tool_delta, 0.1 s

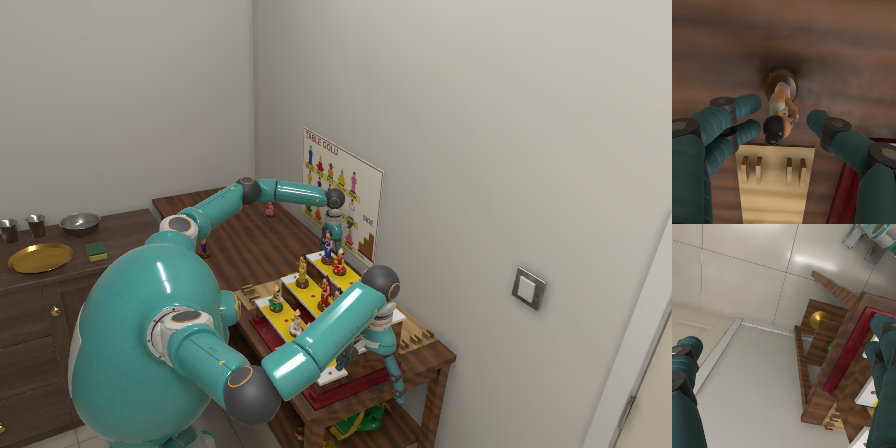R 114 768 817, 1 100 0, -76 1 65, 126, tips 0 -75 145, 12 75 146, -12 74 146. L 37 968 1642, 0 100 1, 53 1 -85, 36, tips 0 27 145, 12 -26 147, -12 -26 146. Base. Camera 1907, 2 45 89, 100 -5 0

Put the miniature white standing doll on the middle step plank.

R500500500t500499500i500500500m500500500 L500500506500500500501t500500500i500500500m500500500
